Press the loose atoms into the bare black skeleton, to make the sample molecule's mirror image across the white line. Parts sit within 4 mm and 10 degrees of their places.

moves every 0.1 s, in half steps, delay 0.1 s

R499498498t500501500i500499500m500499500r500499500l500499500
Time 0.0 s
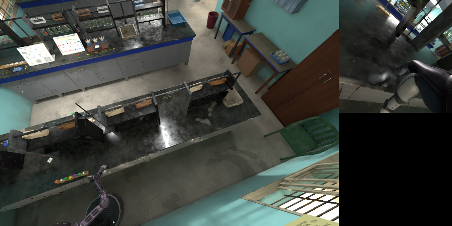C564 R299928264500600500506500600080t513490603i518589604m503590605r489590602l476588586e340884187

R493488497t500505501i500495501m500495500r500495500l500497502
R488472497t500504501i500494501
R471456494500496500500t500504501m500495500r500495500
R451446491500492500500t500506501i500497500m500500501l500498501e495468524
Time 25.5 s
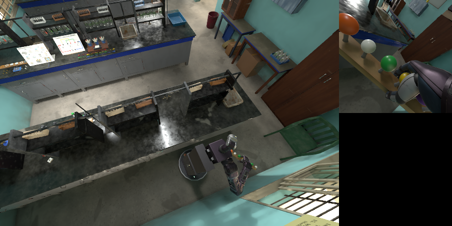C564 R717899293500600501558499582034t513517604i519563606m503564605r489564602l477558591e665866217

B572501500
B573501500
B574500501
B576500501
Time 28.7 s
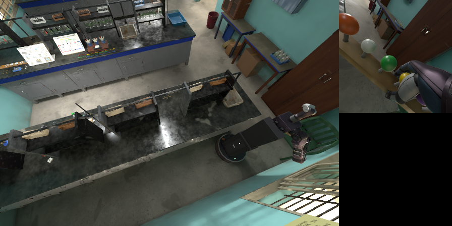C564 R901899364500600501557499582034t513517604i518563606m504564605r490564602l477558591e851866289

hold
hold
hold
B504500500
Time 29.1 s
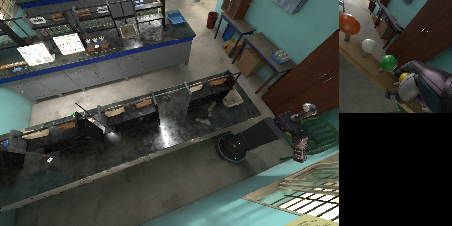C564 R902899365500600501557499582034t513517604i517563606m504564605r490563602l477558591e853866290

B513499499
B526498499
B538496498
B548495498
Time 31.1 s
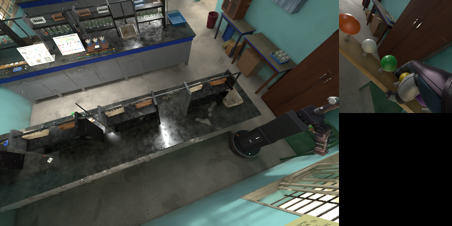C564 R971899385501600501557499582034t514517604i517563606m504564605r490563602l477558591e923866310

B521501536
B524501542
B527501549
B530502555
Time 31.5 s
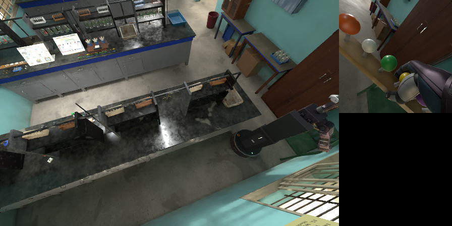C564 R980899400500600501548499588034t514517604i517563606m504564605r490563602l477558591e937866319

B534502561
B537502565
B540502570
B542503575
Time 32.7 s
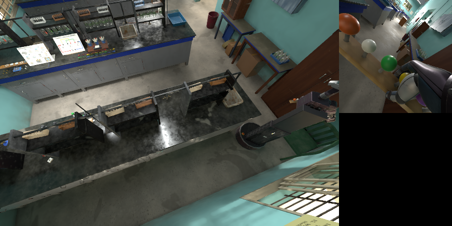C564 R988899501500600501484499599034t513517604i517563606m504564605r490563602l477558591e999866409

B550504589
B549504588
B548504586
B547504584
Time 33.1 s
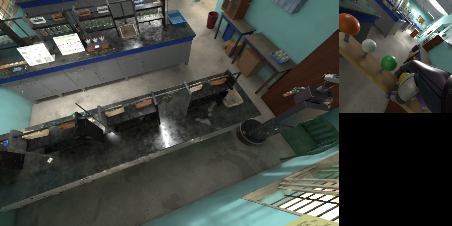C564 R973899538499600500460499592034t513517604i517563606m504564605r490563602l477558591e999866452

B546503582
B543503577
B541503573
B538503568
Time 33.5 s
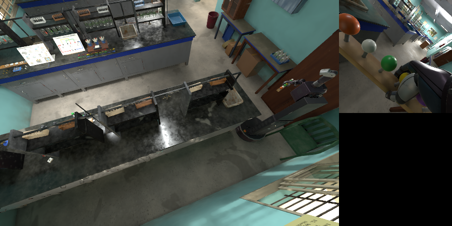C564 R952899568499600500440499580034t513517604i517563606m504564605r490563602l477558591e999866493

B536502564
B532501558
B529501551
B526501546
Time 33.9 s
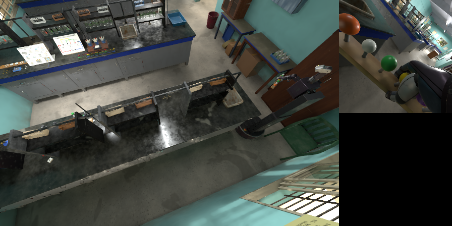C564 R932899587499600500427499568034t513517604i517563606m504564605r490563602l477558591e999866525

B523501540
B518501533
B514501526
B510500519
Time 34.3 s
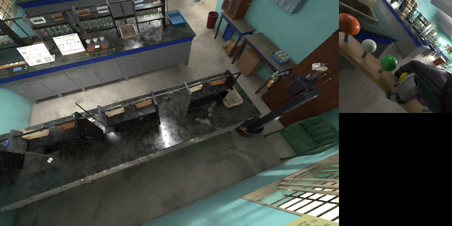C564 R918899597499600500420499560034t513517604i517563606m504564605r490563602l477558591e991866544

B506500511
B503500504
B505499501
B512498500
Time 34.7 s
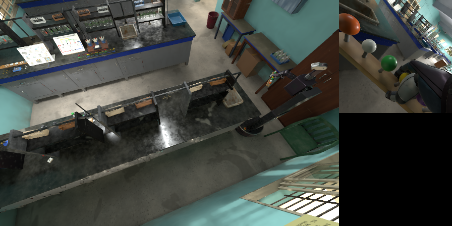C564 R914899599499600500418499558034t513517604i517563606m504564605r490563602l477558591e988866549

B522498500
B531498500
B539496500
B546495499
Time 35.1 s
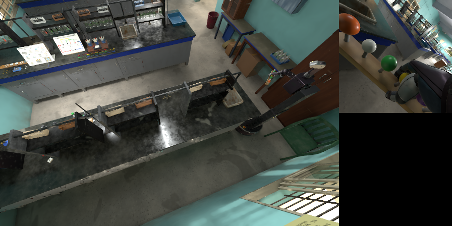C564 R912899608499600500418499558034t513517604i517563606m504564605r490563602l477558591e986866557

B553495499
B559495500
B563494500
B568493500
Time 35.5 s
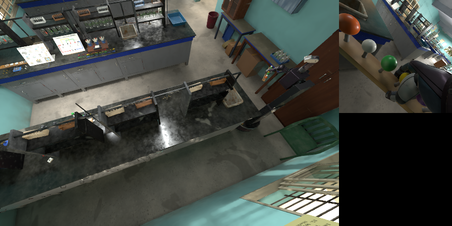C564 R906899629499600500418499558034t513517604i517563606m504564605r490563602l477558591e981866577

B570493499
B573493500
B574493500
B573493500
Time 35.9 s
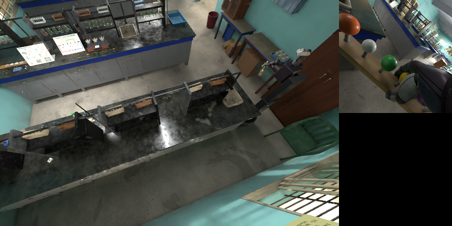C564 R898899658499600500418499558034t513517604i517563606m504564605r490563602l477558591e973866604

B571493499
B568493499
B565493500
B561494500
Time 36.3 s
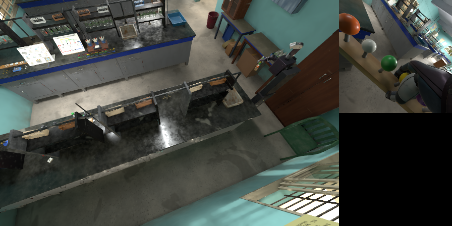C564 R891899686499600500418499558034t513517604i517563606m504564605r490563602l477558591e966866633

B554495500
B547495499
B541496500
B533497500
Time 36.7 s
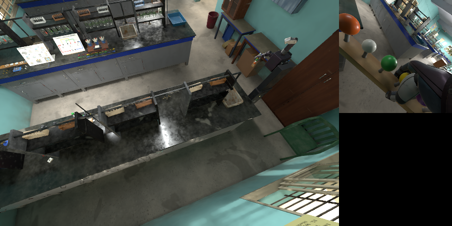C564 R885899707499600500419499558034t513517604i517563606m504564605r490563602l477558591e960866655

B524498500
B515498500
hold
hold
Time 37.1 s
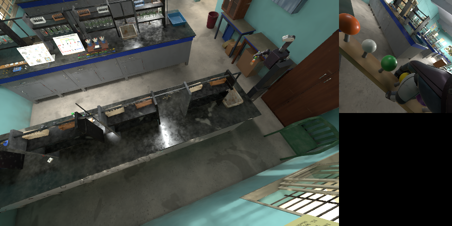C564 R883899716499600500418499558034t513517604i517563606m504564605r490563602l477558591e957866665

hold
hold
hold
hold
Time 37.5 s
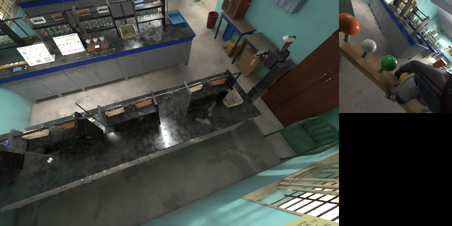C564 R883899715499600500418499558034t513517604i517563606m504564605r490563602l477558591e957866666

B502500500
B508500500
B517499500
B527499499
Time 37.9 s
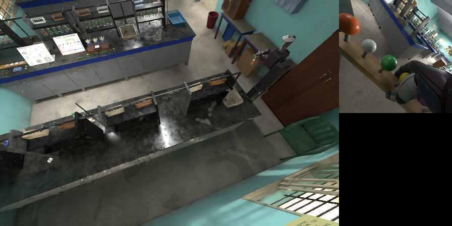C564 R883899716499600501418499558034t513517604i517563606m504564605r490563602l477558591e957866667

B536498499
B545498499
B552497499
B558497499
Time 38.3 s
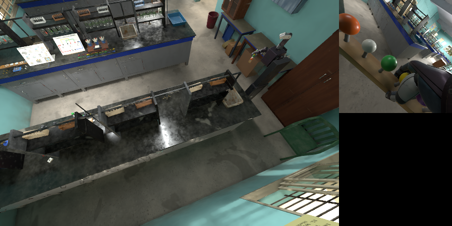C564 R878899732499600500419499558034t513517604i517563606m504564605r490563602l477558591e953866680

B564497499
B568497499
B570497498
B572497498
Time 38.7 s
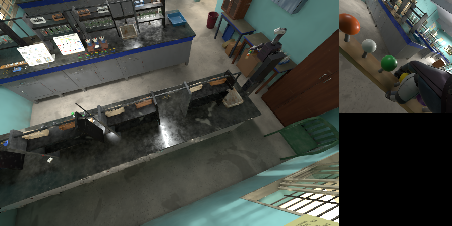C564 R870899757499600500419499558034t513517604i517563606m504564605r490563602l477558591e945866703

B572497499
B572496499
B569496499
B566497498
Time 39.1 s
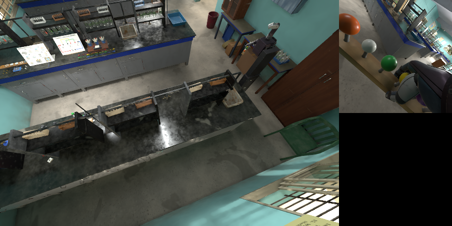C564 R862899785499600500419499559034t513517604i517563606m504564605r490563602l477558591e936866731

B562497499
B556497499
B550498499
B540498499
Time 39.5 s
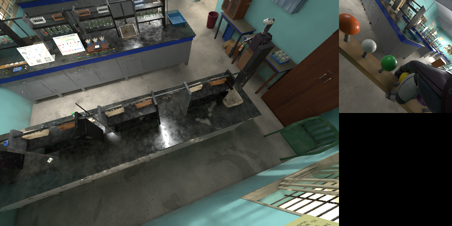C564 R855899809499600500419499559034t513517604i517563606m504564605r490563602l477558591e929866756

B533499499
B524499499
B515500500
hold
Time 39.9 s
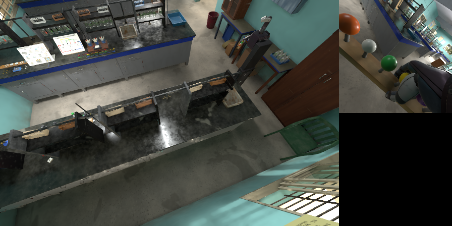C564 R851899821499600500419499559034t513517604i517563606m504564605r490563602l477558591e925866769

B504500504
B508500511
B515500519
B520500526
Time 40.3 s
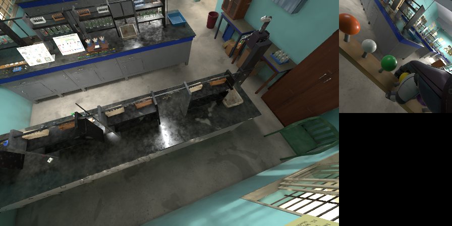C564 R849899822499600501418499558034t513517604i517563606m504564605r490563602l477558591e923866773

B526500532
B532501540
B537502546
B542502552
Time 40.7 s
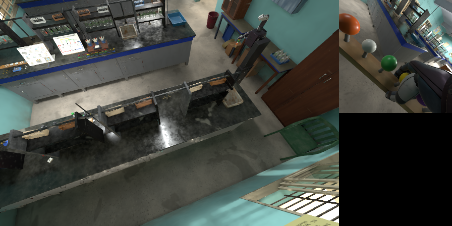C564 R834899833499600500413499549034t513517604i517563606m504564605r490563602l477558591e914866789

B546502557
B551503564
B554504569
B559504574
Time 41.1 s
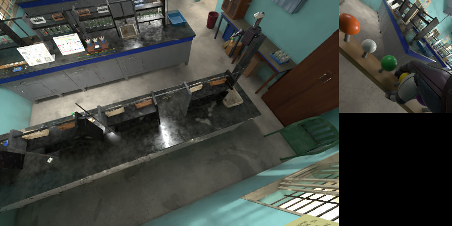C564 R806899847499600500406499534034t513517604i517563606m504564605r490563602l477558591e894866815

B561504577
B565505581
B568505585
B568505585
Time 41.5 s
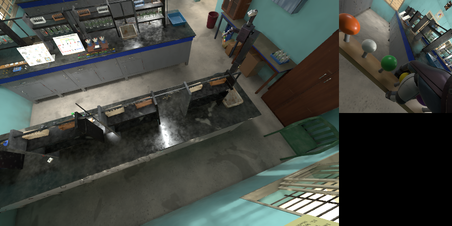C564 R766899858499600500401499512034t513517604i517563606m504564605r490563602l477558591e859866846

B569505587
B570506589
B571506590
B572506589
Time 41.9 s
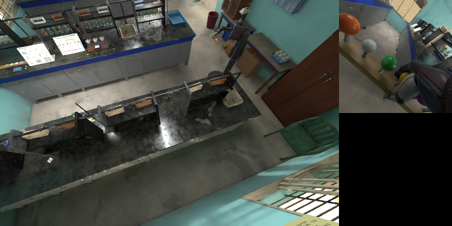C564 R719899859499600500401499487034t513517604i517563606m504564605r490563602l477558591e813866871

B572506590
B570506588
B569506588
B567505584
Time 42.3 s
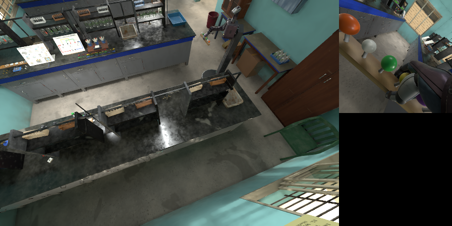C564 R673899849499600499407499462034t513517604i517563606m504564605r490563602l477558591e761866883

B564504581
B563504578
B558504573
B555504569
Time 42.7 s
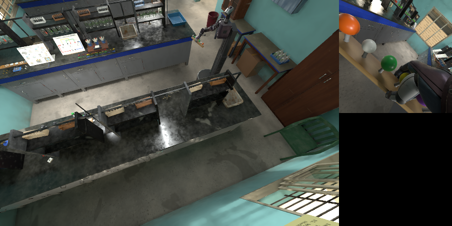C564 R635899829500600499418499442034t513517604i517563606m504564605r490563602l477558591e712866883

B551503564
B548503560
B542502553
B537502547
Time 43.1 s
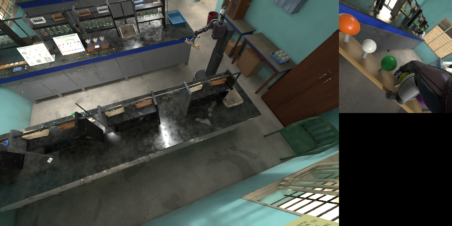C564 R609899808500600499430499429034t513517604i517563606m504564605r490563602l477558591e673866875

B532501540
B527501534
B521500526
B516500520
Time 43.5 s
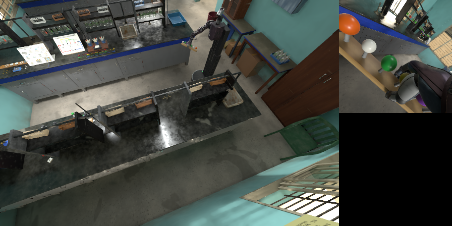C564 R595899793500600499438499421034t513517604i517563606m504564605r490563602l477558591e650866866

B510500512
hold
B503500501
B505500500
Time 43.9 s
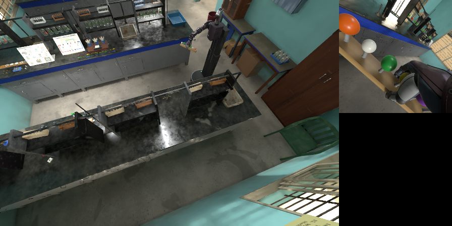C564 R591899789500600499441499419034t513517604i517563606m504564605r490563602l477558591e642866862

B510500500
B515500500
B520500500
B524500500
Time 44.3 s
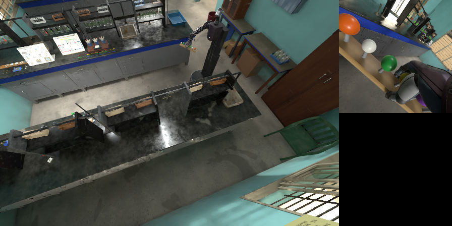C564 R588899787500600499441499419034t513517604i517563606m504564605r490563602l477558591e639866861

B528500499
B532500499
B536500500
B539500500
